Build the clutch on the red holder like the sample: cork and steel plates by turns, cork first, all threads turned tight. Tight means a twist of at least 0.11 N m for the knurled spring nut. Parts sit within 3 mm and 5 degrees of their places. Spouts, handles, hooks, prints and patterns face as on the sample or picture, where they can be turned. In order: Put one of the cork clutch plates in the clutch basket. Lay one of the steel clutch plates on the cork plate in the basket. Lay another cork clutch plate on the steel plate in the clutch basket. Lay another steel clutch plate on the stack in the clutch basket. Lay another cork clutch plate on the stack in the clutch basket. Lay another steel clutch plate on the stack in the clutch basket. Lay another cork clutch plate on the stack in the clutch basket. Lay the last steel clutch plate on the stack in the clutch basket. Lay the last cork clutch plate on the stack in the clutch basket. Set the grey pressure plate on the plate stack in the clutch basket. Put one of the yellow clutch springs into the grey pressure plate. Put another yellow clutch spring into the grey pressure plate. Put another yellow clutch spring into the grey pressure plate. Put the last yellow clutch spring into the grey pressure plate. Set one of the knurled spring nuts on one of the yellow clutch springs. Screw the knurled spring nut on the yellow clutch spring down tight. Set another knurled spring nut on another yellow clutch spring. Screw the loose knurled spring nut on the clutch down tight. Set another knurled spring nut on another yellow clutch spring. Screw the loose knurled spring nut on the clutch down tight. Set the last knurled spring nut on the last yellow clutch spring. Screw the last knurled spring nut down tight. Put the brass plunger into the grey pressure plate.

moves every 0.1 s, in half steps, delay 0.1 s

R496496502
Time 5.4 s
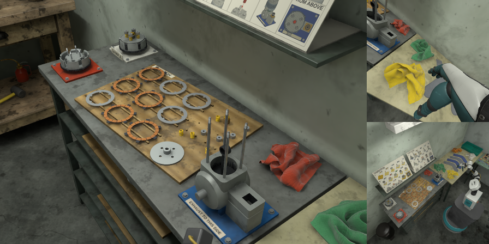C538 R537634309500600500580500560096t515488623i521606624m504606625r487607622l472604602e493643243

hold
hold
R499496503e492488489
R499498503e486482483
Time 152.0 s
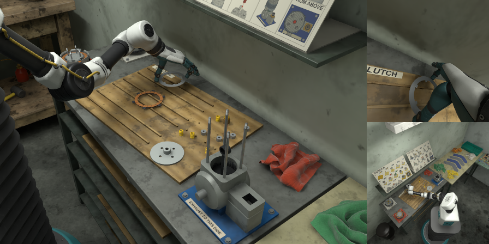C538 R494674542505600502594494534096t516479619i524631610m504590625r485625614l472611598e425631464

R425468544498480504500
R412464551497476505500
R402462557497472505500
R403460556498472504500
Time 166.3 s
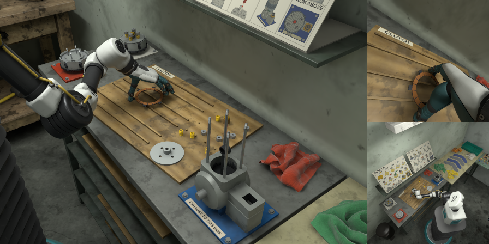C538 R471679521502600501592498539096t515485621i523611622m504613623r485628611l472601604e431634431

R498480501
hold
hold
hold
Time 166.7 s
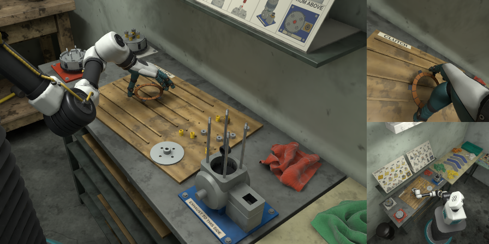C538 R471675521502600501592498539096t515485621i523613621m504613623r485631610l472601604e433632431

R478490515500494500500
R456484532498488501500
R432476550499480503500
R419470560498476501500
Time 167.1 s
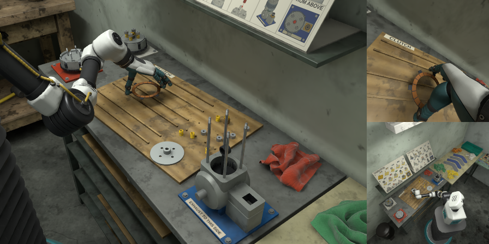C538 R465673525501600500590499544096t515485621i523613621m504614623r485631610l472601604e427636436

R411468567500474500500
R411470567500474500500
R411470567501474502500
R412470564499474503500
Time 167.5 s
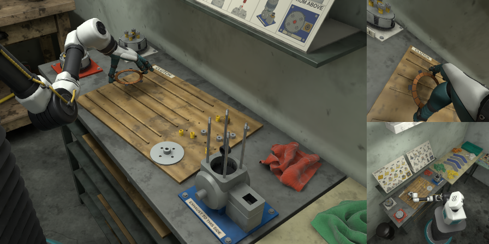C538 R450668537501600500581499558096t515485621i523613621m504614623r485631610l472601604e415640446

R412470564500472500500
R410470565500472500500
R409474566500474500500
R411478567500474500500
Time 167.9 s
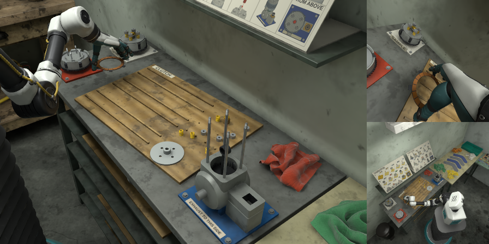C538 R432663551500600500568500573096t515485621i523614621m504614623r485631610l472601604e399641459

R410486568502472499500
R409494566502472499500
R406496565501472497500
R407496567502472495500
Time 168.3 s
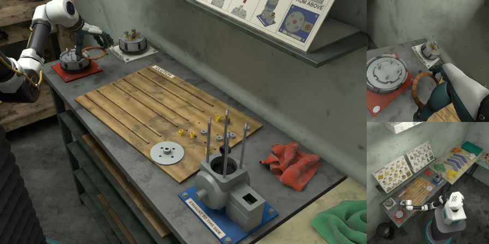C538 R413660565501600500553500585096t515485621i523614621m504614623r485631610l472601604e385637470

R410496565501474493500
R418502558501476493500
R443524537500484496500
R474548515502492499500
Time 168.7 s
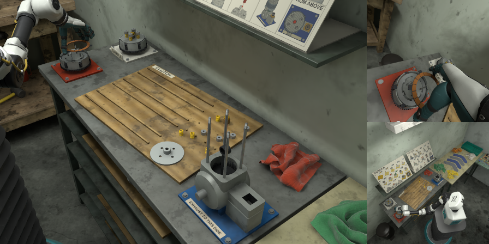C538 R395661579505600500536498593096t515485621i523614621m504614623r485631610l472601604e373630479

R494550501
R499534498
R498516497
hold
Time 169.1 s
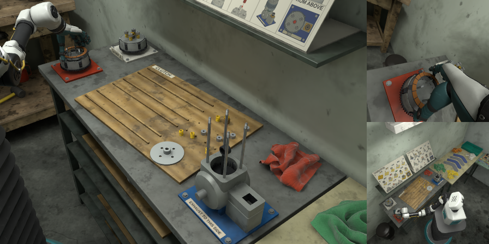C538 R392670581506600500532498595096t515485621i523614621m504614623r485631610l472601604e372630479

hold
hold
R499496498
hold
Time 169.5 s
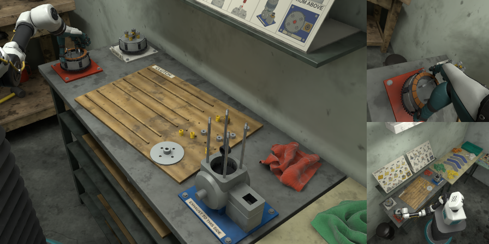C538 R392671581506600501532498595096t515485621i523614621m504614623r485631610l472601604e372631479

R501494497
R501494497499500498500
hold
hold
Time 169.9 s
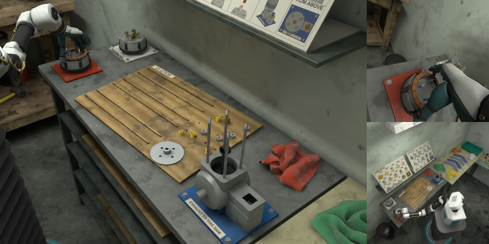C538 R392671581506600500532498595096t515485621i523614621m504614623r485631610l472601604e372631479

hold
R497498495501500502500
R497502495
R497506495
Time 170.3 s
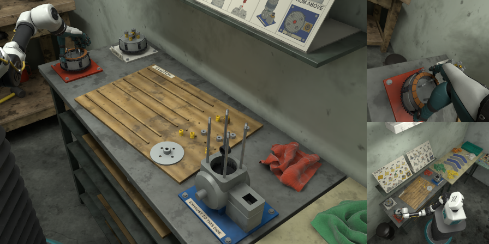C538 R392671581506600500532498595096t515485621i523614621m504614623r485631610l472601604e372631479

R499506498
R497506499
R497504499
R499502498
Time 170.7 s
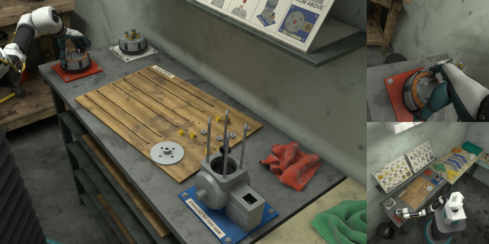C538 R392673581506600500532498595096t515485621i523614621m504613623r485631610l472601604e372631478

hold
R499498498
hold
Rt499505501i500503498m500495501r500502499
Rt500502501i500501500m500498501r500501500
Rt500499499m500501499r500501499l500501499
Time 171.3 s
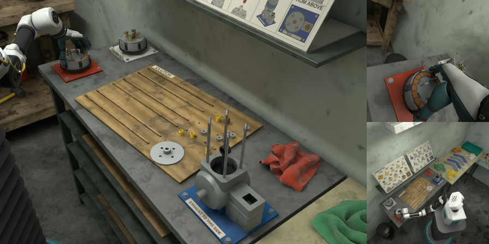C538 R392674580506600500532498595096t515485621i523614621m504613624r485632609l472601604e373631478

Rt500497498i500503498m500503498r500502498l500503498
Rt500495497i500505497m500505497r500503496l500505497
Rr500500499
Rt500498499i499503497m500502498r501493505l500506496
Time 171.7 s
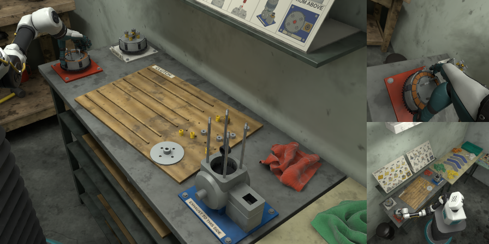C538 R392674580506600500532498595096t515481619i523617619m504617621r485634607l472605602e373631478

Ri499499500m500499499r502488508l500506496
Ri498497501m500497500r502487507
Rr502490505l500503498
Rt502499500i499497501r501494502
